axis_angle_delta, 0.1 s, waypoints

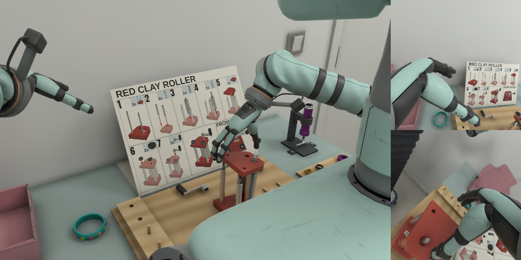R 433 -183 194, 4 2 -100, -1 100 2, 81, tips 13 -15 100, 18 94 101, 3 94 103. L 450 147 394, 14 -81 -57, -99 -17 0, 81, tips 13 10 103, 18 -89 104, 3 -90 105. Base. Camera -91 240 614, 76 -45 -48, -51 -86 0

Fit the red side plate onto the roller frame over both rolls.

right position: 0.0 -1.7 0.0; rotation: 1.00 0.04 0.01 3.9; thumb: 0.0 -0.1 0.0; index: 0.0 0.0 0.0; middle: 0.0 0.0 0.0
left position: 0.0 -0.1 0.0; thumb: 0.0 0.0 0.0; index: 0.0 0.0 0.0; middle: 0.0 0.0 0.0
base: 0.0 0.0 0.0
